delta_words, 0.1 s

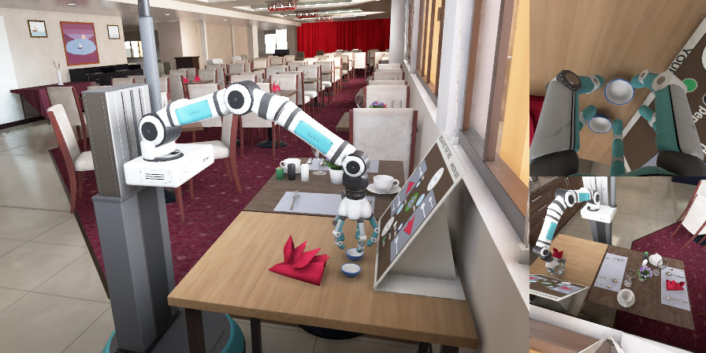R 254 598 1195, 0 100 0, 70 0 -71, 74, tips 0 -45 147, 42 -14 146, 26 36 146, -26 37 147, -43 -14 146. Base. Camera 659, -1 30 95, 100 4 0

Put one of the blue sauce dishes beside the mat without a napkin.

R right 3 down 27 tipaway 0 open 1t500500500i501500500m501500500r500500500l499499500 B500500500
